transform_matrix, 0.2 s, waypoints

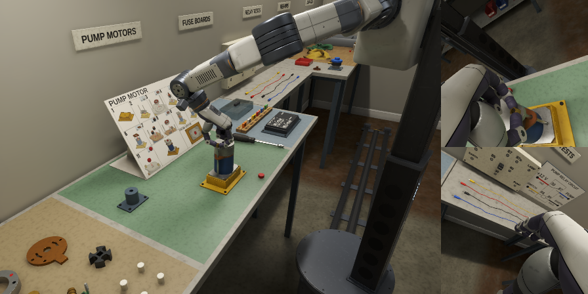R 305 -471 496, 0 0 -100, 100 0 0, 96, tips 15 -12 123, 21 106 124, 4 106 125, -13 107 122, -28 104 102. L 320 555 147, 0 0 -100, 84 55 0, 0, tips 18 -34 106, 19 -55 108, 7 -45 63, -10 -43 56, -22 -42 51. Camera -264 1165 608, 60 -64 -48, -73 -69 0
right matrix: 0.000 1.000 0.000 0.305 1.000 0.000 0.000 -0.471 0.000 0.000 -1.000 0.496; gripper: 0.096; thumb: 0.015 -0.012 0.123; index: 0.021 0.106 0.124; middle: 0.004 0.106 0.125; ring: -0.013 0.107 0.122; little: -0.028 0.104 0.102
left matrix: -0.546 0.838 -0.001 0.320 0.838 0.546 -0.003 0.555 -0.002 -0.002 -1.000 0.147; gripper: 0.000; thumb: 0.018 -0.034 0.106; index: 0.019 -0.055 0.108; middle: 0.007 -0.045 0.063; ring: -0.010 -0.043 0.056; little: -0.022 -0.042 0.051

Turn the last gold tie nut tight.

right matrix: 0.000 1.000 0.000 0.305 1.000 0.000 0.000 -0.470 0.000 0.000 -1.000 0.496
left matrix: -0.235 0.972 -0.002 0.320 0.972 0.235 -0.002 0.556 -0.002 -0.002 -1.000 0.146; thumb: 0.019 -0.048 0.098; index: 0.023 -0.039 0.097; little: -0.021 -0.042 0.051
